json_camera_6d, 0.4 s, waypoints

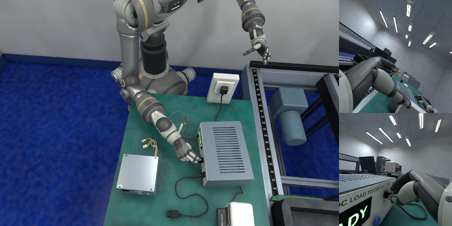R 117 192 882, 74 62 27, 2 38 -93, 7, tips 13 28 105, 20 49 105, 6 46 104, -8 35 48, -18 35 43. L 393 -261 971, -71 63 -31, -65 -42 64, 81, tips 13 10 103, 18 -89 104, 3 -89 105, -11 -90 102, -24 -88 86. Camera 938, 1 -53 -85
{"right": {"position": [0.117, 0.192, 0.882], "rotation": [0.672, -0.691, -0.268, 0.019, 0.378, -0.926], "gripper": 0.007, "thumb": [0.013, 0.028, 0.105], "index": [0.020, 0.049, 0.105], "middle": [0.006, 0.046, 0.104], "ring": [-0.008, 0.035, 0.048], "little": [-0.018, 0.035, 0.043]}, "left": {"position": [0.393, -0.261, 0.971], "rotation": [-0.269, -0.659, -0.702, -0.646, -0.418, 0.639], "gripper": 0.081, "thumb": [0.013, 0.010, 0.103], "index": [0.018, -0.089, 0.104], "middle": [0.003, -0.089, 0.105], "ring": [-0.011, -0.090, 0.102], "little": [-0.024, -0.088, 0.086]}}

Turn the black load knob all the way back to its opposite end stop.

{"right": {"position": [0.104, 0.192, 0.867], "rotation": [0.598, -0.639, -0.483, 0.021, 0.615, -0.788], "gripper": 0.017, "thumb": [0.013, 0.022, 0.104], "index": [0.020, 0.057, 0.105], "middle": [0.006, 0.056, 0.104], "ring": [-0.008, 0.035, 0.050], "little": [-0.018, 0.034, 0.046]}, "left": {"position": [0.393, -0.262, 0.971], "rotation": [-0.269, -0.659, -0.702, -0.646, -0.418, 0.639], "gripper": 0.081, "thumb": [0.013, 0.010, 0.103], "index": [0.018, -0.089, 0.104], "middle": [0.003, -0.089, 0.105], "ring": [-0.011, -0.090, 0.102], "little": [-0.024, -0.088, 0.086]}}
